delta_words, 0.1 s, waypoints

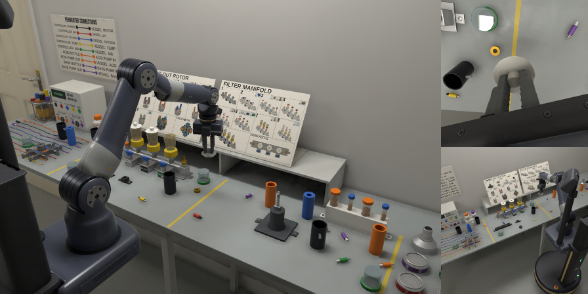R -53 649 1342, 0 100 0, 98 0 -19, 16. Base. Camera 853, 0 43 90, 100 1 0

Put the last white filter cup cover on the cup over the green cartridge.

R right 1 close 7 B515544500
